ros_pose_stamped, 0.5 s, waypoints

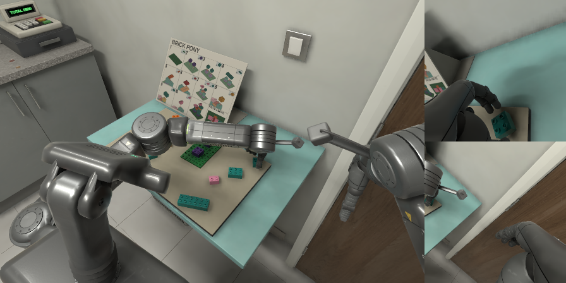R 421 -318 295, 0 0 -100, 100 0 0, 96, tips 15 -12 123, 21 106 124, 4 106 125, -13 107 122, -28 104 102. L 627 -66 45, 0 0 -100, -89 -45 0, 46, tips 15 -16 124, 24 -77 125, 6 -77 125, -10 -40 66, -22 -39 59. Base. Camera 58 -241 681, 61 39 -69, 53 -85 -1
right_pose: {position: {x: 0.4210, y: -0.3183, z: 0.2950}, orientation: {x: -0.707, y: -0.707, z: 0.001, w: 0.001}}
right_gripper: {position: 0.0960}
right_thumb: {thumb_x: 0.0149, thumb_y: -0.0120, thumb_z: 0.1231}
right_index: {index_x: 0.0211, index_y: 0.1056, index_z: 0.1242}
right_middle: {middle_x: 0.0039, middle_y: 0.1063, middle_z: 0.1253}
right_ring: {ring_x: -0.0125, ring_y: 0.1067, ring_z: 0.1216}
right_little: {little_x: -0.0281, little_y: 0.1044, little_z: 0.1022}
left_pose: {position: {x: 0.6273, y: -0.0662, z: 0.0446}, orientation: {x: -0.851, y: 0.525, z: 0.001, w: 0.002}}
left_gripper: {position: 0.0460}
left_thumb: {thumb_x: 0.0147, thumb_y: -0.0160, thumb_z: 0.1244}
left_index: {index_x: 0.0236, index_y: -0.0766, index_z: 0.1254}
left_middle: {middle_x: 0.0060, middle_y: -0.0774, middle_z: 0.1251}
left_ring: {ring_x: -0.0101, ring_y: -0.0400, ring_z: 0.0656}
left_little: {little_x: -0.0216, little_y: -0.0392, little_z: 0.0594}
base: {forward: 0.0000, left: 0.0000, turn_left: 0.000}

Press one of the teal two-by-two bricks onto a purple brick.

right_pose: {position: {x: 0.4209, y: -0.3183, z: 0.2950}, orientation: {x: -0.707, y: -0.707, z: 0.001, w: 0.002}}
left_pose: {position: {x: 0.6280, y: -0.0664, z: 0.0352}, orientation: {x: -0.851, y: 0.524, z: 0.001, w: 0.002}}
left_gripper: {position: 0.0293}
left_thumb: {thumb_x: 0.0148, thumb_y: -0.0242, thumb_z: 0.1244}
left_index: {index_x: 0.0236, index_y: -0.0669, index_z: 0.1254}
left_middle: {middle_x: 0.0060, middle_y: -0.0676, middle_z: 0.1251}
left_ring: {ring_x: -0.0101, ring_y: -0.0401, ring_z: 0.0658}
left_little: {little_x: -0.0206, little_y: -0.0388, little_z: 0.0598}
